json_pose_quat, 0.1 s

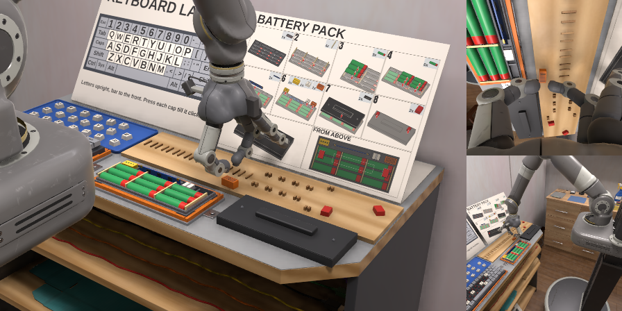R 609 39 49, 7 -1 -100, 99 -13 7, 13, tips 0 -19 158, 30 123 159, 0 17 160, -30 122 159. Base. Camera -289 -550 589, 76 49 -43, 55 -83 2
{"arm": {"position": [0.609, 0.039, 0.049], "rotation": [0.028, 0.752, 0.658, 0.022], "gripper": 0.013, "thumb": [0.000, -0.019, 0.158], "index": [0.030, 0.123, 0.159], "middle": [0.000, 0.017, 0.160], "ring": [-0.030, 0.122, 0.159]}, "base": [0.000, 0.000, 0.000]}

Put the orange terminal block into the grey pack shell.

{"arm": {"position": [0.608, 0.038, 0.044], "gripper": 0.015, "thumb": [0.000, -0.021, 0.158], "index": [0.030, 0.125, 0.156], "middle": [0.000, 0.019, 0.160], "ring": [-0.030, 0.125, 0.157]}}
